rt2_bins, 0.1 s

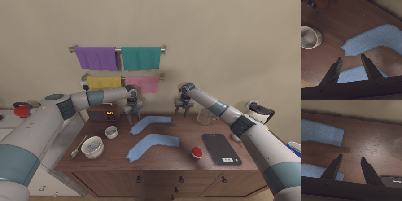R 739 -239 232, 9 0 -100, -3 -100 0, 60. L 681 122 231, 0 0 -100, 58 -82 0, 60. Base. Head 0 35. Camera 146 -1 801, 82 0 -58, 0 -100 0

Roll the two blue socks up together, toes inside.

0 135 139 123 128 126 126 136 129 128 123 128 128 139 136 128 128 128 128 128
